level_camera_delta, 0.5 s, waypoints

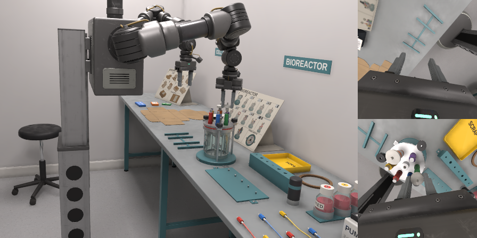R 229 288 1471, 0 100 0, 95 0 -30, 30. L 43 245 1784, 0 100 0, -76 0 -65, 60. Base. Camera 552, 1 24 97, 100 -5 0

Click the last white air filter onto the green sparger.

R500510501500500500489 L500500500500502500499 B500500500
